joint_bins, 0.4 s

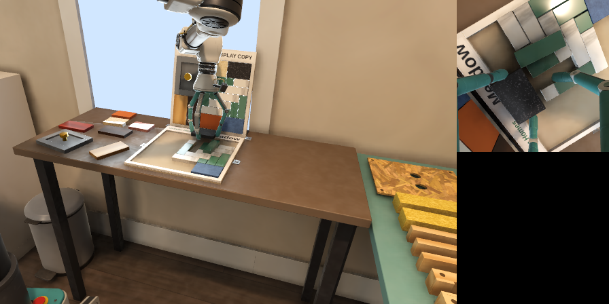R joints 52 75 -75 95 84 -77 -85, 427 -532 45, -16 5 -99, -23 97 9, 84, tips 0 -51 199, 35 20 198, -46 28 200. Torso joints 461. Base. Camera -523 -582 477, 88 -4 -47, -2 -100 5

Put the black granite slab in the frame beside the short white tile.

126 134 128 114 134 132 108 101 128 128 128 128 128 128 128 128 128 128 128 128 128
